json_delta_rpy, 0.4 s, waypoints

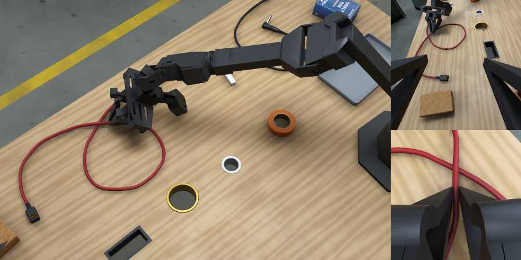R 497 8 815, 27 54 -80, 89 -46 -1, 6. L 331 325 988, 14 -87 -48, -98 -4 -22, 66. Camera -108 248 1798, 42 -32 -85, -59 -80 2

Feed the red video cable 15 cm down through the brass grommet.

{"right": {"position": {"x": -29.1, "y": 3.7, "z": 64.2}, "rotation": {"roll": -0.2, "pitch": -1.7, "yaw": 3.7}, "grip": 0.00}, "left": {"position": {"x": 0.1, "y": -0.2, "z": 0.1}, "rotation": {"roll": -0.1, "pitch": 0.0, "yaw": 0.0}}}
